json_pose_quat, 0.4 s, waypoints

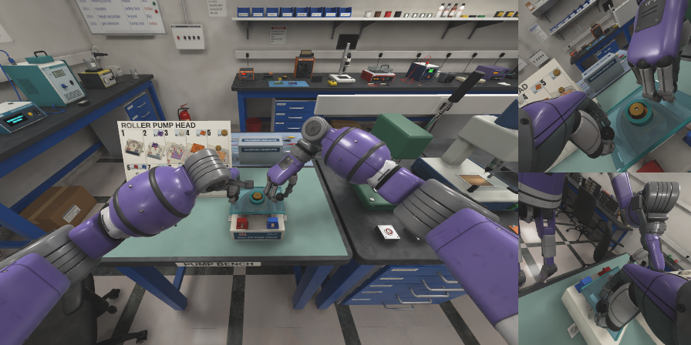R 498 -68 126, -1 0 -100, -41 91 1, 26, tips 15 27 124, 23 69 125, 6 67 125, -10 40 66. L 497 80 127, 0 -1 -100, -100 6 0, 24, tips 15 -27 124, 24 -67 125, 6 -66 125, -10 -40 66. Base. Head 0 41. Camera 134 0 546, 75 0 -66, 0 -100 0
{"right": {"position": [0.498, -0.068, 0.126], "rotation": [0.004, 0.210, -0.978, -0.002], "gripper": 0.026, "thumb": [0.015, 0.027, 0.124], "index": [0.023, 0.069, 0.125], "middle": [0.006, 0.067, 0.125], "ring": [-0.010, 0.040, 0.066]}, "left": {"position": [0.497, 0.080, 0.127], "rotation": [0.001, 0.685, -0.728, 0.004], "gripper": 0.024, "thumb": [0.015, -0.027, 0.124], "index": [0.024, -0.067, 0.125], "middle": [0.006, -0.066, 0.125], "ring": [-0.010, -0.040, 0.066]}, "base": [0.000, 0.000, 0.000], "head": [0.001, 0.722]}

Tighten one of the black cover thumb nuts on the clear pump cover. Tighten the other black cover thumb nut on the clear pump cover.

{"right": {"position": [0.498, -0.068, 0.125], "rotation": [0.003, 0.227, -0.974, -0.002], "gripper": 0.020, "index": [0.023, 0.063, 0.125], "middle": [0.006, 0.061, 0.125]}, "left": {"position": [0.497, 0.079, 0.127], "rotation": [0.000, 0.700, -0.714, 0.001], "gripper": 0.018, "thumb": [0.015, -0.027, 0.125], "index": [0.024, -0.061, 0.125], "middle": [0.006, -0.061, 0.125]}}
